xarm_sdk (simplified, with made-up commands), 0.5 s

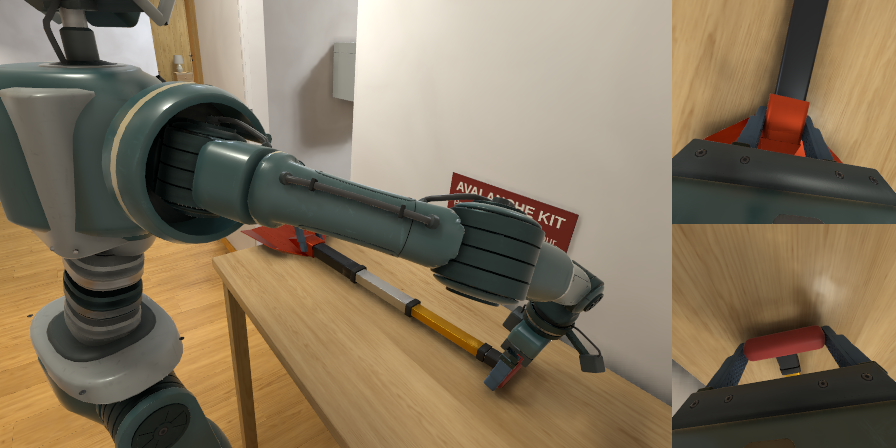R 424 -524 23, 3 26 -97, -99 14 1, 99. L 511 43 27, -5 -35 -94, -99 15 0, 47. Base. Camera -173 -610 542, 69 58 -43, 65 -76 2
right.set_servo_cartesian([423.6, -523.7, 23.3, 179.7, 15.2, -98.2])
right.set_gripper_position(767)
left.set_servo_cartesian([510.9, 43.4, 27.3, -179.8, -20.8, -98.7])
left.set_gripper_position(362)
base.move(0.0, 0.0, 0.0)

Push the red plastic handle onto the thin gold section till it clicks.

right.set_servo_cartesian([426.4, -507.8, 20.3, 179.9, 17.5, -98.0])
right.set_gripper_position(692)
left.set_servo_cartesian([509.8, 39.6, 27.3, -179.5, -21.3, -98.8])
left.set_gripper_position(285)
base.move(-0.2, 0.0, 0.0)
